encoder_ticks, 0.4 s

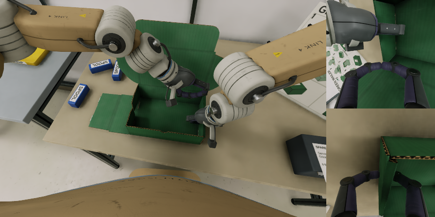R joints 96 8 -113 121 -72 -23 116, 328 -116 821, 26 4 -97, 7 100 6, 5, tips 0 -9 129, 0 13 131. L joints 89 11 -98 96 -39 -3 74, 381 -95 914, 6 -68 -73, 17 73 -66, 0, tips 0 8 131, 0 -4 131. Torso joints 471. Base. Head 4 60. Camera 91 4 1323, 50 3 -87, 7 -100 0
3141,2144,759,3430,1233,1788,3370,5,0,-9,129,0,13,131,3063,2170,934,3139,1608,2016,2891,0,0,8,131,0,-4,131,471,0,0,2048,2092,2729

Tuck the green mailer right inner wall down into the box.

3141,2144,759,3431,1233,1787,3370,0,0,-5,127,0,7,128,3033,2094,925,3054,1622,2005,2872,0,0,6,129,0,-1,129,471,0,0,2048,2091,2729
